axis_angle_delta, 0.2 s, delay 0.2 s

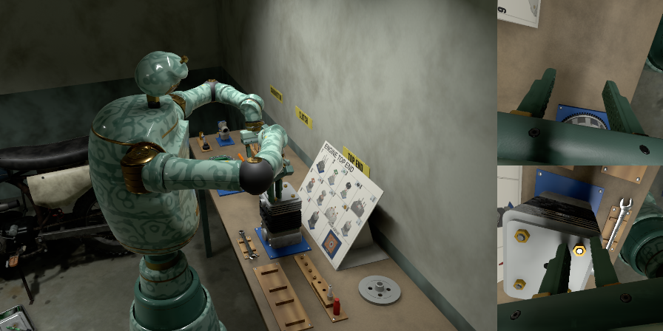R 418 -35 207, 0 0 -100, -72 -69 0, 24. L 370 251 207, 7 -20 -98, -97 -26 -1, 56. Base. Camera 380 -1330 976, -3 89 -45, 100 0 -6

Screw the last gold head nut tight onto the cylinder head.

right position: 0.1 0.0 0.0; rotation: 0.01 0.00 1.00 55.4
left position: 0.0 0.0 0.0
base: 0.0 0.0 0.0
